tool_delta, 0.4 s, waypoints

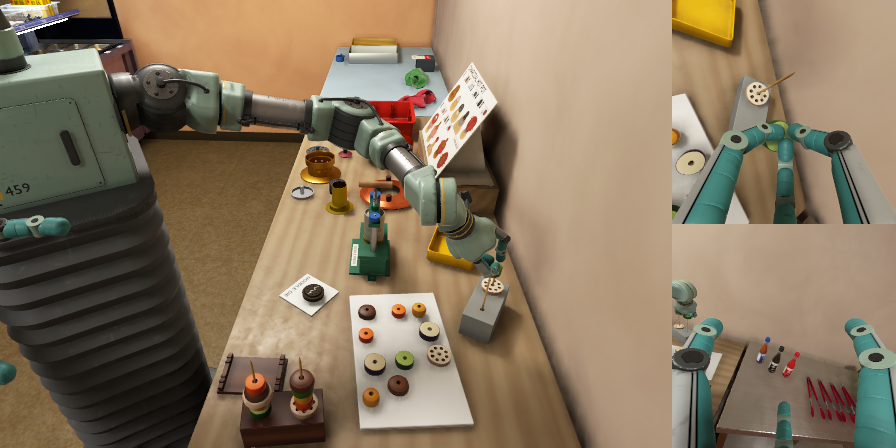R -305 258 276, 98 7 -18, -19 14 -97, 142, tips 0 -82 147, 71 41 147, -71 41 147. L 310 565 669, 61 76 23, 73 -65 20, 6, tips 0 14 147, 9 -3 144, -9 -3 144. Base. Camera 764, -1 57 82, 100 2 0

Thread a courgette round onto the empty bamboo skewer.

R500500501 L498483518502503503522t500500500i507486506m491481507 B500500500
